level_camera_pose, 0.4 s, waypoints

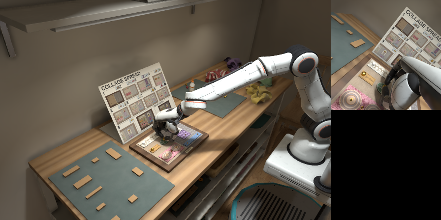R 16 750 903, 0 100 0, -79 0 61, 0, tips 25 52 155, 26 80 157, 9 64 90, -15 61 80, -31 59 73. Base. Camera 790, 1 54 84, 100 -3 0
R504688476500600500421500561000t500500500i500500500m500500500r500500500l500500500 B500500500

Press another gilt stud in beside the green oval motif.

R504689476500600500421500562000t500504498i501495498l501500500
